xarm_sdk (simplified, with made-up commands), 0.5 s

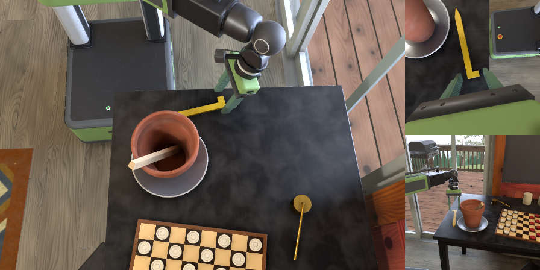R 463 391 27, 6 -33 -94, -99 -16 0, 59. Camera 896 287 896, -36 4 -93, 10 100 1
arm.set_servo_cartesian([462.8, 391.3, 26.9, -180.0, -19.8, -80.7])
arm.set_gripper_position(453)

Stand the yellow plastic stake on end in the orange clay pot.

arm.set_servo_cartesian([463.2, 389.0, 13.3, -180.2, -7.5, -80.6])
